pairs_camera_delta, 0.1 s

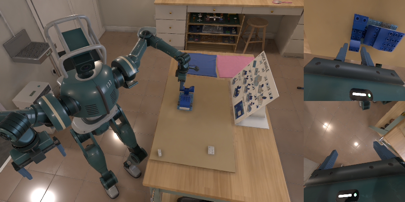R -359 214 700, 5 70 71, 73 -51 45, 110. L 201 -106 1372, 5 70 71, -23 70 -67, 40. Base. Camera 1008, -5 -70 -71

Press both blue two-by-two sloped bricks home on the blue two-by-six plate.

L: position x=+3 y=-10 z=-12 rotation rx=+0.5 ry=+6.5 rz=+6.6 | base forward=+0 left=+0 turn_left=+0.0
